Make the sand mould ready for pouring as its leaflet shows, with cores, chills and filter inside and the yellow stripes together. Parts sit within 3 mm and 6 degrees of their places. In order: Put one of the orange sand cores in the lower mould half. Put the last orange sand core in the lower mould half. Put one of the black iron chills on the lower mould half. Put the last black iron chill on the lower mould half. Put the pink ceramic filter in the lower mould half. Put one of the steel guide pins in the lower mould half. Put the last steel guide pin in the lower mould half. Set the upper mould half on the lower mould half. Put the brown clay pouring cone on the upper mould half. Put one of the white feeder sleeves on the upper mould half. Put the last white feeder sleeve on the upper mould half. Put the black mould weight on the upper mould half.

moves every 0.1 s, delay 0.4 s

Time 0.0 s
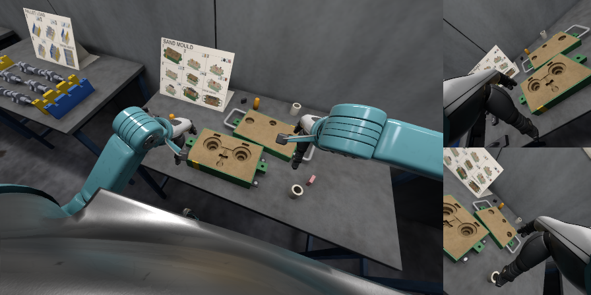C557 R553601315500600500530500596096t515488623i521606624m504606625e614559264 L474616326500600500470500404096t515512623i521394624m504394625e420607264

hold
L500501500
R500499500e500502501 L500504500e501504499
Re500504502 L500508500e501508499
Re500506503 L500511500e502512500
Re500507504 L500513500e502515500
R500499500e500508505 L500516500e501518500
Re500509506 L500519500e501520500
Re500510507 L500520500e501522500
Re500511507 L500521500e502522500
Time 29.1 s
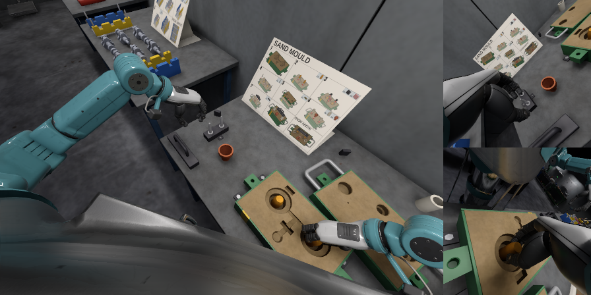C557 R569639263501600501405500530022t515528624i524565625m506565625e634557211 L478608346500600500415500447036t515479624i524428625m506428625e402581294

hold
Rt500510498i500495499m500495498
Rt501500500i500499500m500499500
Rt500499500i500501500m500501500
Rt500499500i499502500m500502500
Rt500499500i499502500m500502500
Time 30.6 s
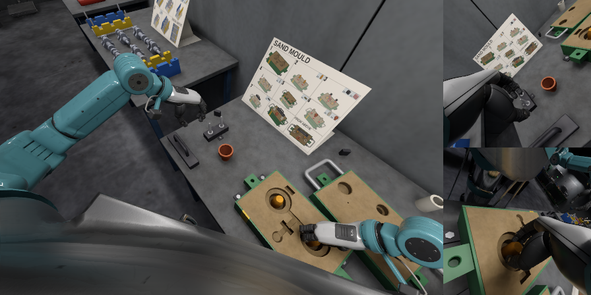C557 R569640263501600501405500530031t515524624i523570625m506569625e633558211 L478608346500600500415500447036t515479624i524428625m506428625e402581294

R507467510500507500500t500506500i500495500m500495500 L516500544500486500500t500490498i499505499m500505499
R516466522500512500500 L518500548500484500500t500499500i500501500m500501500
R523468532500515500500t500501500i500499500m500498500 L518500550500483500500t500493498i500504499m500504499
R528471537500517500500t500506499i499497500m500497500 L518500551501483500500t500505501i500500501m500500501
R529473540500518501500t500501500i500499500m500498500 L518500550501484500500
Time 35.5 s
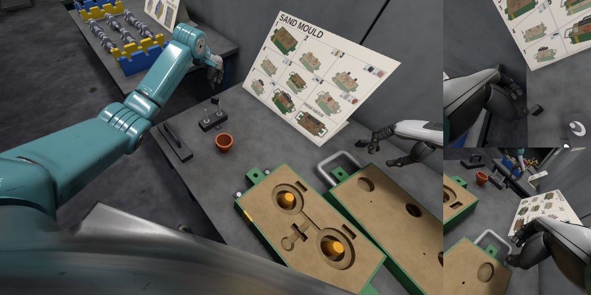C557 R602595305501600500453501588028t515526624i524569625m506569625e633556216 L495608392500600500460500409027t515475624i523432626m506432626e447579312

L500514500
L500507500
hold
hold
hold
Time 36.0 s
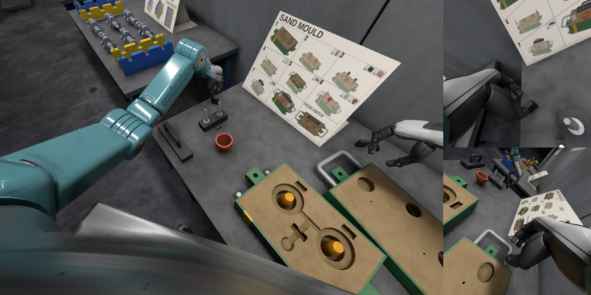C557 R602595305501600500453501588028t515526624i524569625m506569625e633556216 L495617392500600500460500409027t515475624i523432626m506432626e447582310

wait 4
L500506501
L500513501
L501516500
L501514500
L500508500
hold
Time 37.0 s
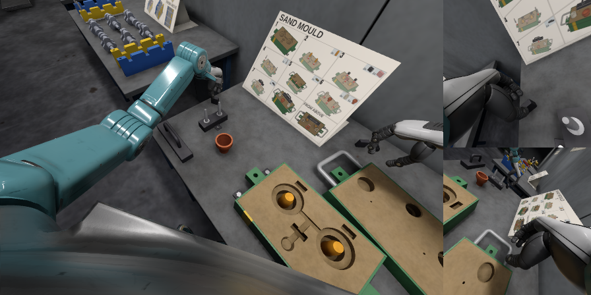C557 R602595305501600500453501588028t515526624i524569625m506569625e633556216 L495620392500600500460500409027t515475624i523432626m506432626e447582309

hold
Lt500495500i500506500m500506500
hold
Lt500495500i500507500m500506500
Lt500496500i500507499m500506499
Lt500496500i500507499m500506499
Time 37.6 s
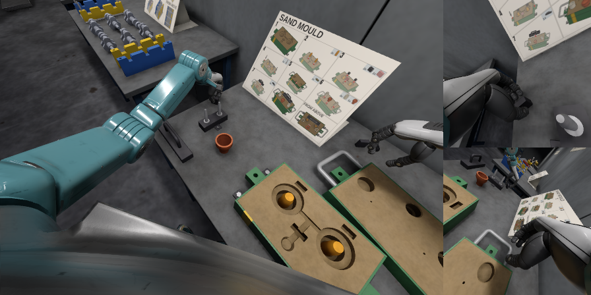C557 R602595305501600500453501588028t515526624i524569625m506569625e633556216 L495624392500600500460500409027t515475624i523432626m506432626e448583309

L500501500t499496500i500506500m500505500
Lt499500500i500501500m500499500
Lt500492497i499503498m500502498
Lt502484495i499506497m500506497
Lt502479492i498509496m499509496
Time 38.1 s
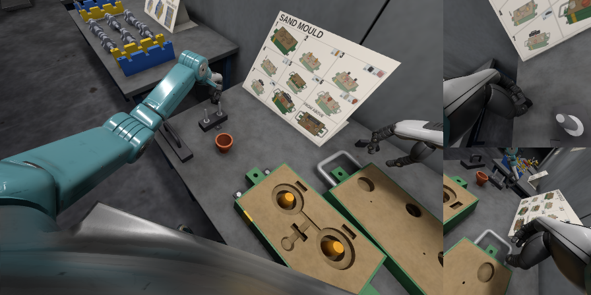C557 R602595305501600500453501588028t515526624i524569625m506569625e633556216 L495624392500600500460500409011t516469625i524442626m506442625e448583309

Li498510496
Lt502481493m499509496
Li498511496m500510496
hold
hold
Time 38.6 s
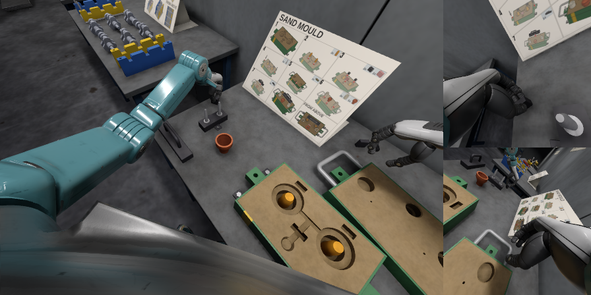C557 R602595305501600500453501588028t515526624i524569625m506569625e633556216 L495625392500600500460500409008t515466624i524443625m506442625e448583309

L501492499
L504484497500501500500
L514478491500503500500
L526479483499504500500
L538482476500505500500e510499499
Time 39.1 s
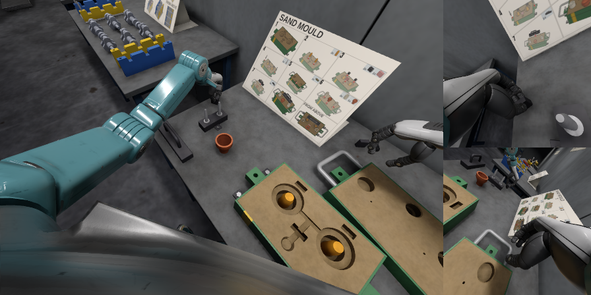C557 R602595305501600500453501588028t515526624i524569625m506569625e633556216 L495625392500600500460500409008t515466624i523443625m507443625e448583309

L544486472500506500500e510498500
L547488469500506500500
L547490468499506500500
L546490468500507500500
L544490467500507500500
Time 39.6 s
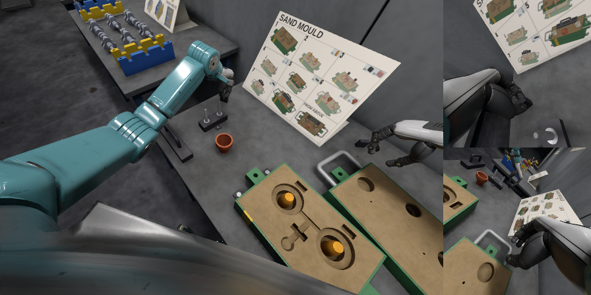C557 R602595305501600500453501588028t515526624i524569625m506569625e633556216 L507615385500600500454500411008t515466624i523443625m507443625e450583309

L542490463500506499500
L539490460499506499500
L535490457499506500500
L532489455500506500500e515502492
L527490452500506500500e508500496
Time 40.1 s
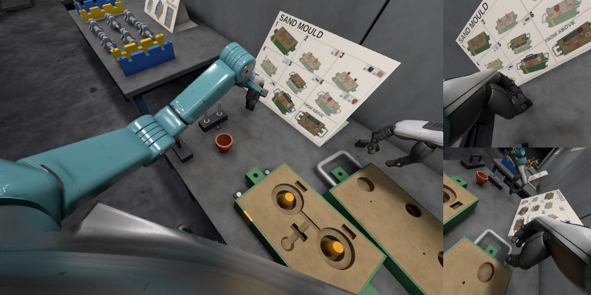C557 R602595305501600500453501588028t515526624i524569625m506569625e633556216 L533609366500600500443500418008t515466624i523443625m507443625e463584306

L522490450499506500500t503481493e505500498
L517490448499507500500e502499500
L514490446500507500500e503500499
L510490445500506500500e502497501
L508490445499506500500e503494504
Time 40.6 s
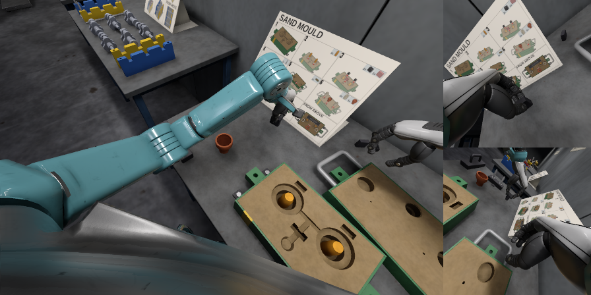C557 R602595305501600500453501588028t515526624i524569625m506569625e633556216 L547605345500600500435500424008t515466624i523443625m507443625e469585303

L506490445499506500500e505492505
L506492445499506500500e507488506
L506495447499506500500e509483509
L505501453499506500500e509480510
L503510467499504500500e505485508
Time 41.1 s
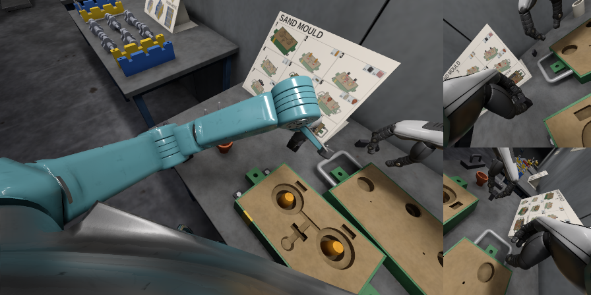C557 R602595305501600500453501588028t515526624i524569625m506569625e633556216 L554599313500600500427500432008t516466624i523443625m507443625e470583304

L502516482499503500500e501491506
L501517493e498499503
L500514498e497503500
L500508500500500500500e498503498
hold
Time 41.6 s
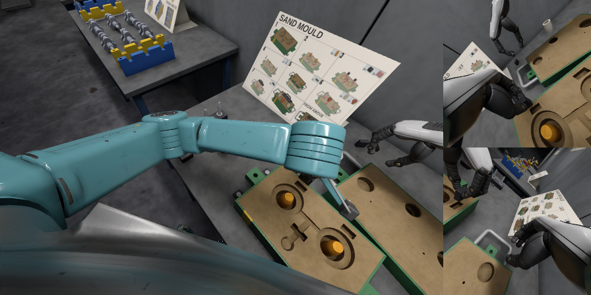C557 R602595305501600500453501588028t515526624i524569625m506569625e633556216 L556602293500600500421500438008t516466624i523443625m507443625e473576308

hold
hold
L500500501501500500500
L500502500503501499500
L500503500
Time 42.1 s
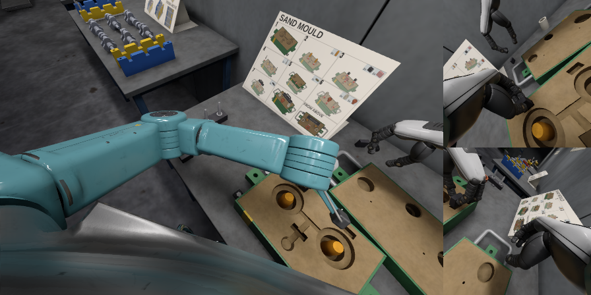C557 R602595305501600500453501588028t515526624i524569625m506569625e633556216 L556606293500600500421500439008t516466624i523443625m507443625e472577307

L500505500
L500506500
L500506500
L500505500m498510495
L500505500
L500505500501500500500
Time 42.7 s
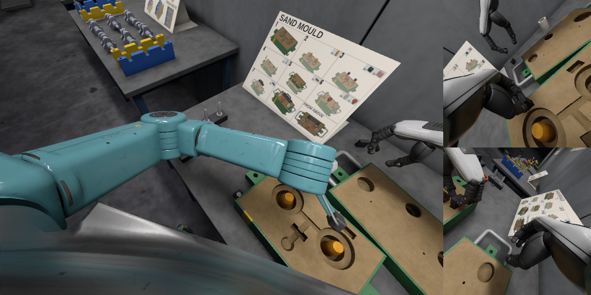C557 R602595305501600500453501588028t515526624i524569625m506569625e633556216 L556608293501600502420502440008t516466624i523443625m507443625e472578307

L500506500
L500505500
hold
hold
Lt501490497i499505498m500505498
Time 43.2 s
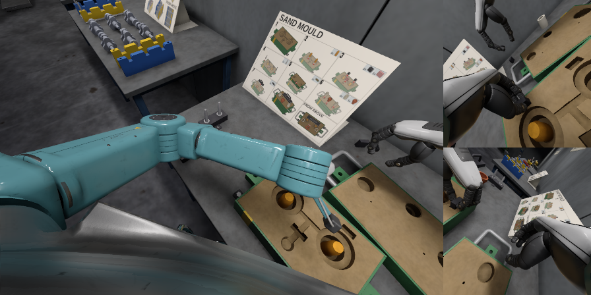C557 R602595305501600500453501588028t515526624i524569625m506569625e633556216 L556610293501600503420503440008t516467624i523443625m505443625e471579306

Lt500501500i500501500m500501500
Li500499500m500499500
Lt500501500i500498500m500498500
Lt500501500i500498500m500497500
Lt500502500i500497500m500497500
Lt500505500i500494500m500494500
Lt500504500m501495500
Lt500501500m501496500
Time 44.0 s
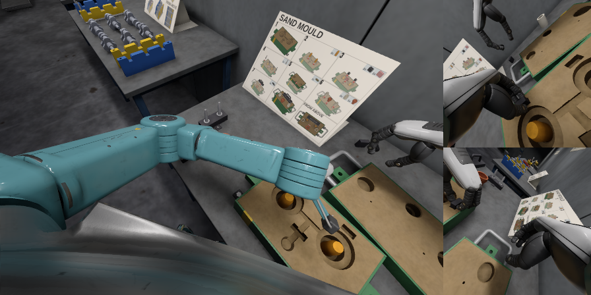C557 R602595305501600500453501588028t515526624i524569625m506569625e633556216 L556611293501600503420503440013t516469624i523441625m505441625e471579306

hold
R503502504500502500500 L500495500
R507505510500504500500 L500487500
R514510520500508500500 L498479502
R522515530500513500500 L492476505
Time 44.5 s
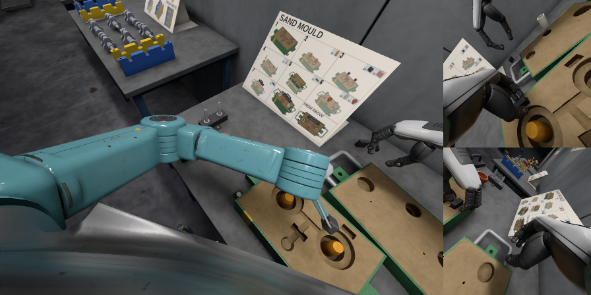C557 R602595305501600500453501588028t515526624i524569625m506569625e633556216 L556611293501600503420503440023t516473624i523435625m506435625e471579306

R528518538501516500500 L481476512
R530520541501518500500 L468479520499500501500e472490517
R530522542501518500500 L458483525e459491518
R529523541500518500500 L453486527e451493515
R526524535500516499500 L452489528499500500500e448494511
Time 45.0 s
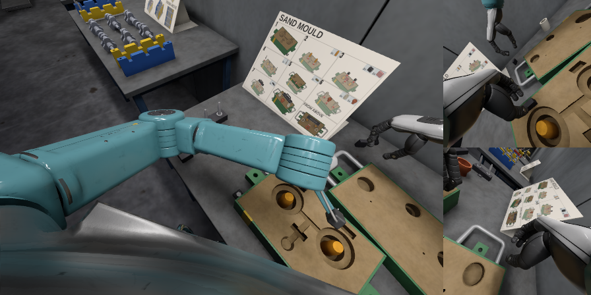C557 R609600315501600499466501594028t515526624i524569625m506569625e632560222 L554603294501600503420503440022t516472624i523435625m506435625e471577308

R520524527501514499500 L452490529e446492508
R513522518501510499500 L452490529
R507518509501506499500 L452489528
R503512502501503499500 L452490528499500501500
L452490528
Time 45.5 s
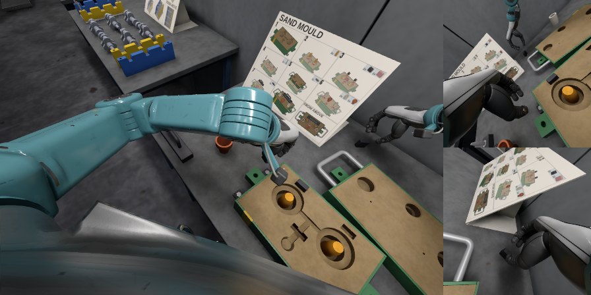C557 R624613336500600499498501600028t515526624i524569625m506569625e624568240 L529594309501600502420502440022t516472624i523435625m506434625e444572316

R500501500 L452490529
L452489529
L453490528499499500500
R500500500 L454490527
L457491525
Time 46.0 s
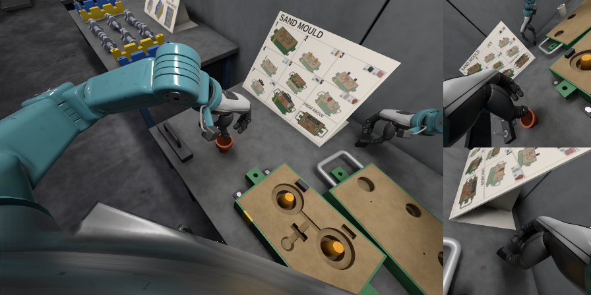C557 R626618338500600500504500600028t515526624i524569625m506569625e622570242 L504589323500600501420501440022t516472624i523435625m506434625e415565313

L464492522500500501500
L473494517
L481496511
L489498506
L495499503
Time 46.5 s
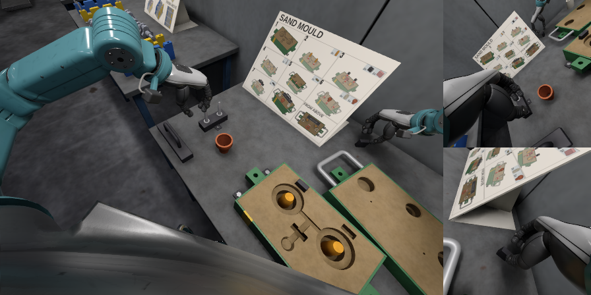C557 R626618338500600500504500600028t515526624i524569625m506569625e622570242 L481584336500600500421500439022t516472624i523435625m506434625e395556302

hold
hold
hold
R500507500
R500515500500501500500
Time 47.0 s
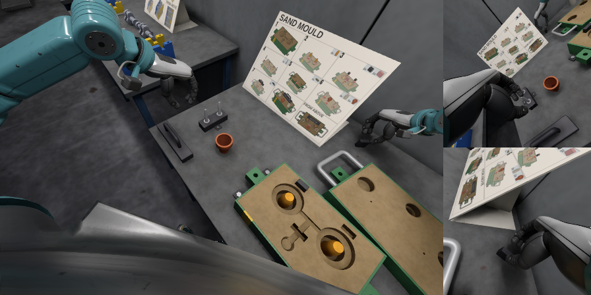C557 R626618338500600500504500600028t515526624i524569625m506569625e622570242 L476583339500600500421500439022t516472624i523435625m506434625e391554300

R500518500
R500514500
R500508500
hold
hold
Rt500502500i500498500m500497500
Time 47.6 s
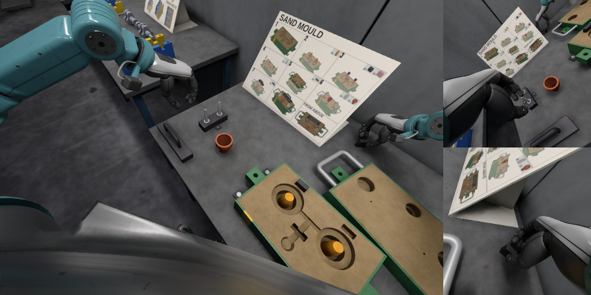C557 R626624338500600500504500600028t515526624i524569625m506569625e621572242 L476583339500600500421500439022t516472624i523435625m506434625e392554300

Rt500504500i500496500m500495500
Rt500504500i500496500m500495500
Rt500504500i500496500m500495500
Rt500503500i500496500m500495500
Rt500503500i500496500m500495500
Rt500503500i500496500m500495500
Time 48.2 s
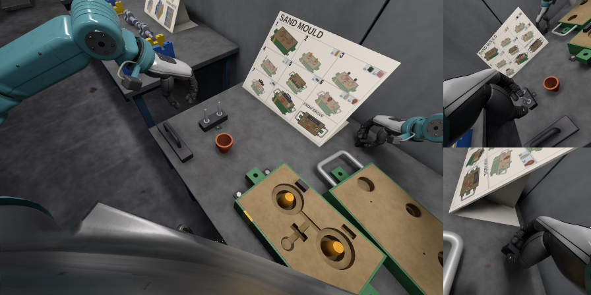C557 R626625338500600500504500600023t515528624i524566625m506565625e621572242 L476583339500600500421500439022t516472624i523435625m506434625e392554300

Rt500504500i500496500m500495500
Rt499499500i500495500m500500499
Ri500497500m500501499
Rt500508498i499498499m500495498
Rt502518495i499495498m499491497
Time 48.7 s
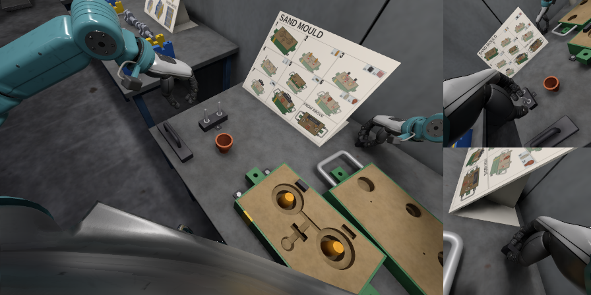C557 R626625338500600500504500600012t516532624i524560625m507558626e621572242 L476583339500600500421500439022t516472624i523435625m506434625e392554300

Rt503523492i498492497m499489496
hold
Ri498491496m499489495
Rt502520493i498490496
hold
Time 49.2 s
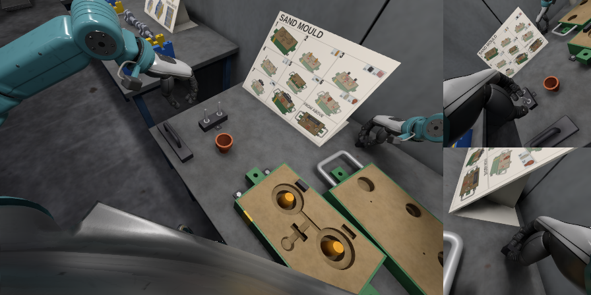C557 R626625338500600500504500600009t515534624i524558625m506557625e621572242 L476583339500600500421500439022t516472624i523435625m506434625e392554300

hold
R500493499 Lt499502500i500498500m500498500
R497485498
R489477493500502500500
R479475487500503500500
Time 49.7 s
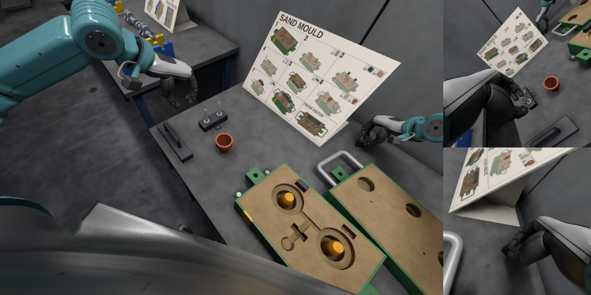C557 R626625338500600500504500600009t516534624i523558625m506557625e621572242 L476583339500600500421500439022t516472624i523435625m506434625e392554300

R470477481500503500500
R465480478500503501500
R462483481499503501500
R460483488499503500500
R456483495499504500500
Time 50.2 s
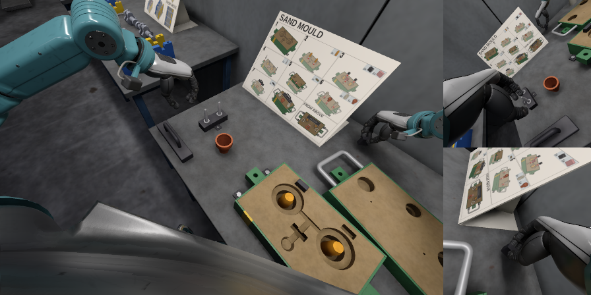C557 R619615333501600501508499600009t516534624i523558625m506557625e624570237 L476583339500600500421500439026t515474624i523433625m506433625e392554300

R453482501500504500500
R453482506500504501500
R456483509499503501500t501520493i499491497m500489495e485502531
R462485510499503500500
R470488509
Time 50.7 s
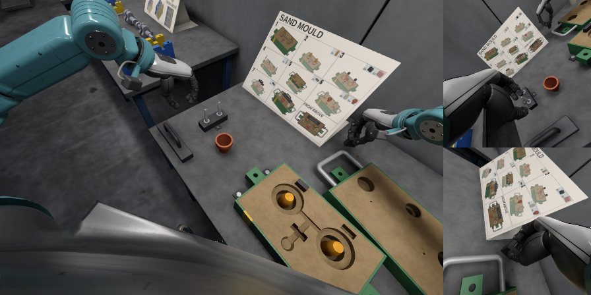C557 R597606327501600501515499599009t516534624i523558625m506557625e623572238 L476583339500600500421500439026t515474624i523433625m506433625e392554300

R479492507500501500500
R487494505
R493497503
hold
hold
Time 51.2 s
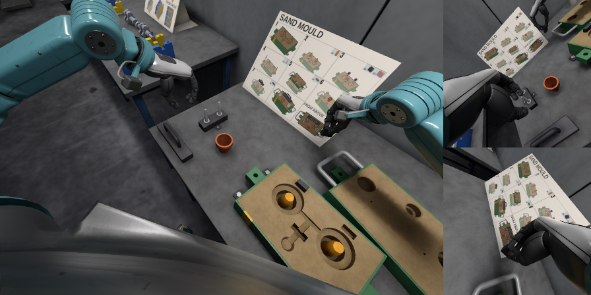C557 R579599332501600500519500598009t516534624i524558625m506557625e615573251 L476582339500600500421500439026t515474624i523433625m506433625e392554300

hold
R500500500500501500500 B499500497
B496501488
R500500499 B492503475
B489505462
B486506451
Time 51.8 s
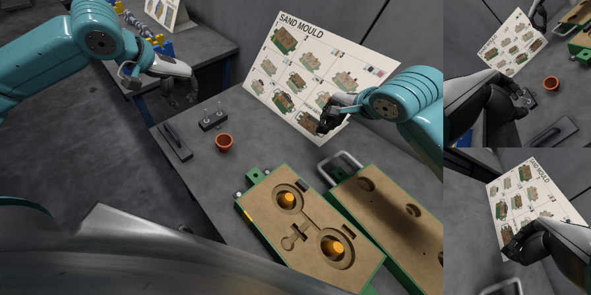C557 R577598332500600500520500598009t516534624i524558625m506557625e614573252 L476582339500600500421500439026t515474624i523433625m506433625e392554299

B483507442
B481508434
B479509429
B478510425
B478510425
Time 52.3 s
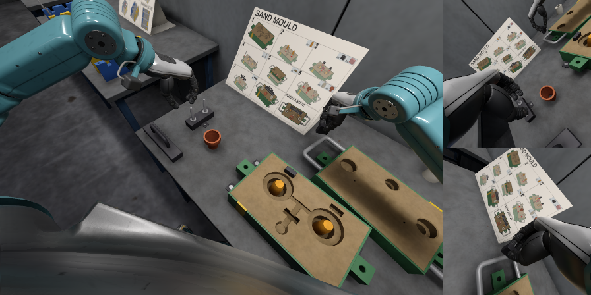C557 R577598332500600500520500598009t516534624i524558625m506557625e614573256 L476583339500600500421500439026t515474624i523433625m506433625e390554298

B479510427
B480509431
B482508437
Rt500520493m499488494 B485507445
B488505455
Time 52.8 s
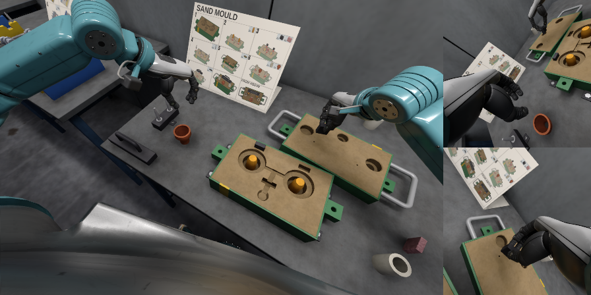C557 R577598332500600500520500598009t516534624i524558625m506557625e614573252 L476582339500600500421500439026t515474624i523433625m506433625e392554300

B491503467
B494502480
hold
hold
hold
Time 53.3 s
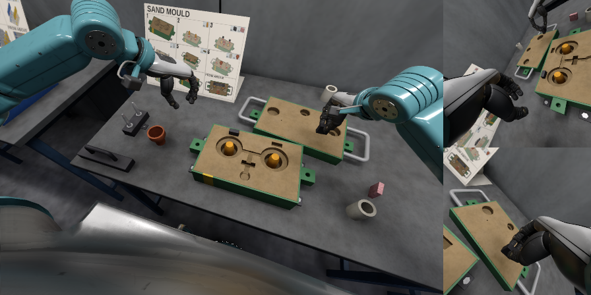C557 R577598332500600500520500598009t515534624i524558625m506557625e614573252 L476582339500600500421500439026t515474624i523433625m506433625e392554300

hold
hold
hold
hold
R492499500
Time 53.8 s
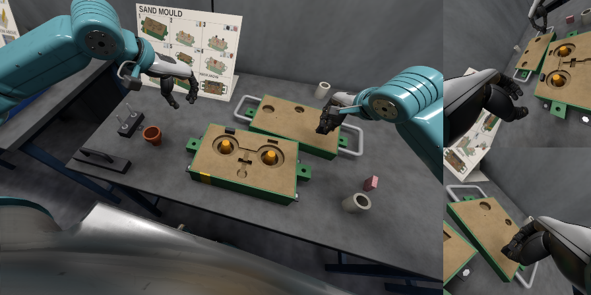C557 R577598332500600500520500598009t515534624i524558625m506557625e614573252 L476582339500600500421500439026t515474624i523433625m506433625e392554300

R483499499500501500500
R469498498500502500500
R459498497500503500500
R451497497500503500500
R449499497500503500500
R452503496
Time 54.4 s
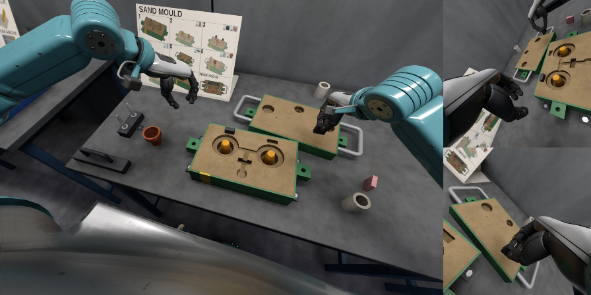C557 R573598332500600500521500598009t515534624i524558625m506557625e611574256 L476582339500600500421500439026t515474624i523433625m506433625e392554300

R459508497500502500500
R472514498
R486518499500501500500e491506501
R495518499
R500513500
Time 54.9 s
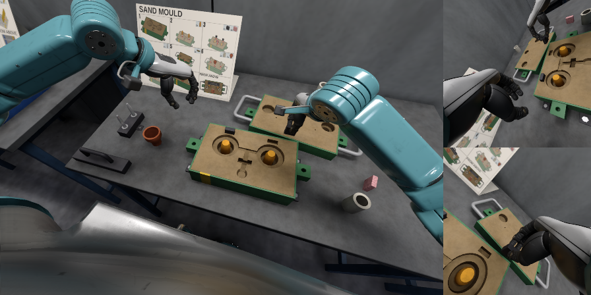C557 R548598330500600500525500597009t515534624i524558625m506557625e596578266 L476582339500600500421500439026t515474624i523433625m506433625e392554300

R500507500
hold
hold
hold
hold
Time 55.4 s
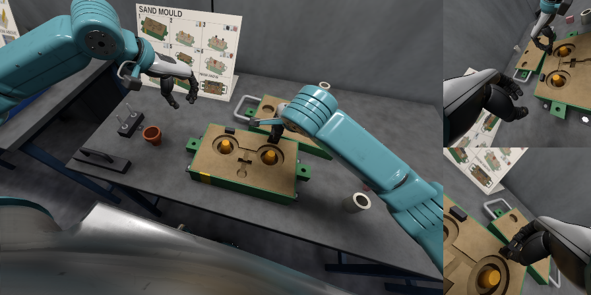C557 R543605330500600500527500596009t515534624i524558625m506557625e593580266 L476582339500600500421500439026t515474624i523433625m506433625e392554300

R500500500
Rt501520493m499487493
R500499501
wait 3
R500500500
R500501500499498501500
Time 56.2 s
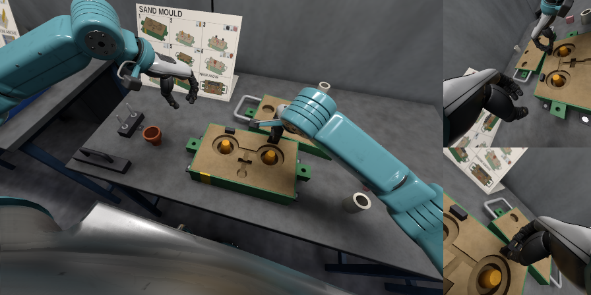C557 R543606330500600500527500596009t515534624i524558625m505556625e593581266 L476582339500600500421500439026t515474624i523433625m506433625e392554300

R500501500499496501500
R500501500499495501500
R500502500500496501500
R500504500
R500505500
R500506500
R500506500
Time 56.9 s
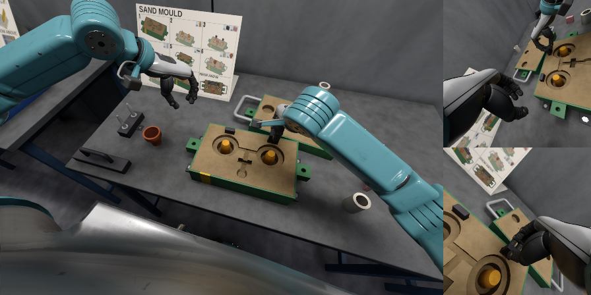C557 R543606330499600499522501598009t515534624i524558625m505556625e594581265 L476582339500600500421500439026t515474624i523433625m506433625e392554300

R500506500
R500505500
R500505500
R500504500
hold
